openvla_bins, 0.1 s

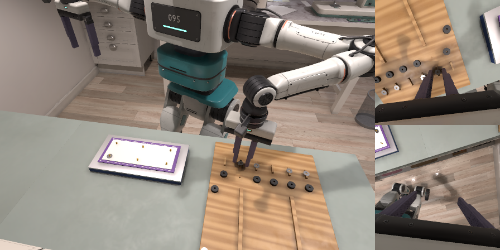R -401 -301 864, 0 74 67, -82 -38 42, 128. L 172 111 698, 0 74 67, -90 -28 32, 28. Base. Camera 587, 0 -74 -67

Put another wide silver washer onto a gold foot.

128 128 128 128 128 128 255 128 129 128 128 128 128 56 128 128 128
